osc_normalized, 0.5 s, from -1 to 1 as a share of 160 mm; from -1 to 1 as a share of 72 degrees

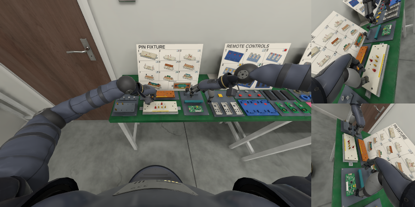R 498 -243 916, 0 0 -100, 56 83 0, 74, tips 15 2 125, 23 91 125, 7 91 125, -10 40 66, -22 39 59. L 505 28 880, 3 -1 -100, -71 70 -3, 6, tips 15 -32 124, 16 -62 125, 6 -43 74, -10 -40 65, -21 -39 59. Base. Head 0 52. Camera 125 0 1348, 62 0 -79, 0 -100 0

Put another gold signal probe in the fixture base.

[0.000, 0.000, 0.000, 0.000, 0.000, 0.000, -0.54, 0.000, 0.000, 0.000, 0.000, 0.000, 0.000, 0.000, 0.000, 0.000, 0.000, 0.000, 0.000, 0.000, 0.000, 0.000, 0.086, 0.709, 0.002, 0.008, 0.009, 0.001, 0.88, 0.000, 0.000, 0.000, 0.000, 0.000, 0.000, 0.000, 0.000, 0.000, 0.000, 0.000, 0.000, 0.000, 0.000, 0.000, 0.000, 0.000, 0.000, 0.000, 0.000]
